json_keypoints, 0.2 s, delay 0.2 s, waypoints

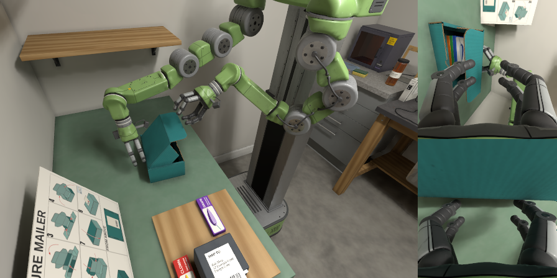R 657 -53 875, -10 22 -97, -1 97 23, 94, tips 18 -55 147, 18 55 146, -18 55 147, -18 -55 147. L 462 -3 1062, 86 1 -52, 52 1 86, 44, tips 18 30 146, 18 -30 147, -18 -30 146, -18 31 146. Base. Camera 715 693 1550, -37 -68 -64, -89 44 4
{"right": {"points": [669.9, -79.9, 991.5, 657.8, -108.4, 862.4, 656.8, 2.4, 888.1], "thumb": [18.4, -54.8, 146.7], "index": [18.4, 54.9, 146.2], "middle": [-18.4, 54.7, 147.0], "ring": [-18.4, -54.8, 146.6]}, "left": {"points": [359.6, -5.0, 1124.0, 478.8, -3.1, 1089.2, 445.6, -3.4, 1034.5], "thumb": [18.5, 30.0, 146.3], "index": [18.4, -29.9, 146.7], "middle": [-18.4, -30.2, 146.5], "ring": [-18.4, 30.6, 146.5]}, "base": [0.0, 0.0, 0.000]}

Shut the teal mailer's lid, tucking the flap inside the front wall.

{"right": {"points": [670.2, -80.9, 991.2, 658.4, -109.6, 861.9, 657.3, 2.2, 888.1], "thumb": [18.4, -54.6, 146.6], "index": [18.4, 55.0, 146.1], "middle": [-18.4, 54.3, 146.9], "ring": [-18.4, -54.6, 146.5]}, "left": {"points": [405.7, -0.9, 1123.3, 515.3, -9.6, 1065.5, 471.7, -5.7, 1018.2], "thumb": [18.5, 30.7, 146.6], "index": [18.4, -30.2, 146.7], "middle": [-18.4, -30.1, 146.5], "ring": [-18.4, 30.6, 146.4]}}
